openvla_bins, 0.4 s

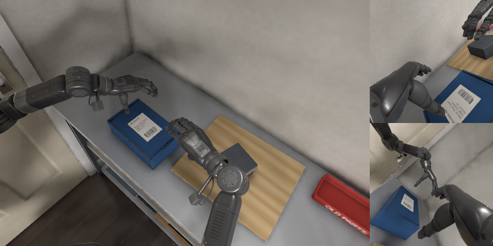R -14 59 762, -35 -7 94, -55 -79 -26, 96, tips 15 -12 123, 22 104 125, 4 106 126, -13 107 121, -28 105 102. L -152 -73 856, 31 47 82, -84 54 2, 96, tips 15 12 123, 21 -104 125, 4 -106 125, -12 -107 122, -28 -104 102. Base. Camera 856, 4 -58 -81

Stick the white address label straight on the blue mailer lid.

done
